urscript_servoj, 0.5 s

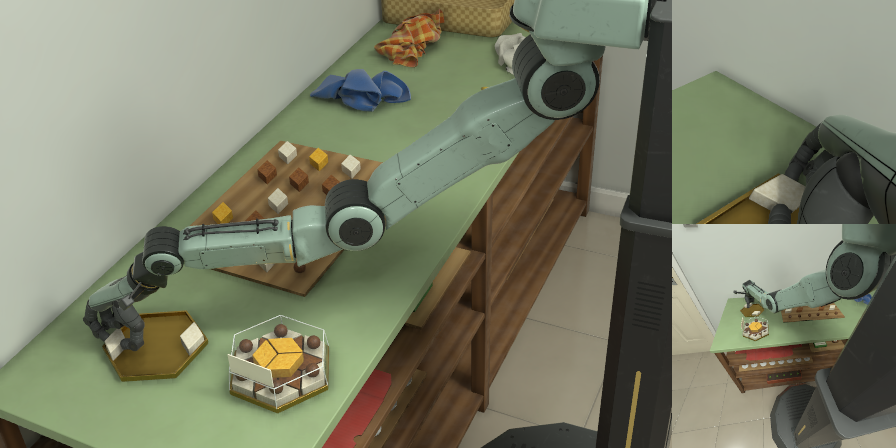R joints -27 49 40 -14 -54 39, 806 349 792, 1 16 -99, 100 -7 0, 16, tips 23 32 129, 23 80 130, 8 54 76, -14 52 68. Torso joints 582. Base. Camera -228 1336 1996, 39 -72 -58, -90 -42 -8
servoj([-0.4664, 0.8513, 0.7069, -0.2475, -0.9373, 0.6753])
rq_move(221)
set_thumb([0.023, 0.032, 0.129])
set_index([0.023, 0.080, 0.130])
set_middle([0.008, 0.054, 0.076])
set_ring([-0.014, 0.052, 0.068])
set_torso([0.582])
set_base([0.000, 0.000, 0.0000])

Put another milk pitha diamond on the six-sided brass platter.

servoj([-0.4667, 0.8516, 0.7062, -0.2483, -0.9374, 0.6767])
rq_move(208)
set_thumb([0.022, 0.027, 0.129])
set_index([0.022, 0.084, 0.130])
set_middle([0.008, 0.053, 0.076])
set_ring([-0.014, 0.051, 0.068])
set_base([0.000, 0.000, -0.0003])
